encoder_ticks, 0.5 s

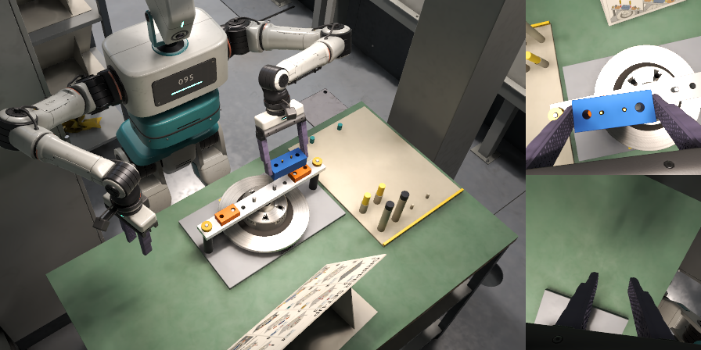R joints 134 49 -126 87 -63 91 104, 484 -331 214, 0 0 -100, -96 -28 0, 45. L joints 107 38 -83 112 -90 95 73, 469 131 211, 34 -1 -94, -3 -100 0, 110. Torso joints 373. Base. Camera 1218 -507 1414, -49 37 -79, 56 83 3
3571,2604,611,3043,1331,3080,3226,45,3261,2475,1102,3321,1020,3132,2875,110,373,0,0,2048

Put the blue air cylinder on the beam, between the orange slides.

3572,2604,612,3045,1332,3080,3227,45,3240,2302,1072,3222,972,3116,2987,100,373,0,0,2048
